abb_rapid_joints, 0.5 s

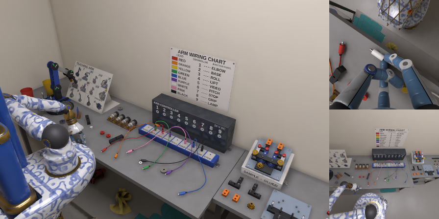R joints -104 76 -65 119 -117 -59 90, 302 212 818, 1 -37 -93, -1 93 -38, 15, tips 0 28 101, 8 3 149, -9 3 149. Torso joints 574. Base. Camera -364 -924 1841, 67 52 -53, 62 -79 1
MoveAbsJ [-103.9,75.6,-65.3,119.2,-116.6,-58.9,90.3], vmax, fine, tool0;
g_MoveTo 15.0;
Set_thumb [0.0,28.4,101.3];
Set_index [8.2,3.3,148.8];
Set_middle [-8.6,3.3,148.8];
Set_torso [574.4];
Set_base [0.0,0.0,0.0];

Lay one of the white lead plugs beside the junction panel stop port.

MoveAbsJ [-103.6,76.0,-64.7,119.2,-116.1,-58.6,90.1], vmax, fine, tool0;
g_MoveTo 19.4;
Set_thumb [0.0,28.4,102.1];
Set_index [-6.0,10.7,141.0];
Set_middle [8.2,10.2,140.0];
Set_base [0.0,-0.1,0.0];
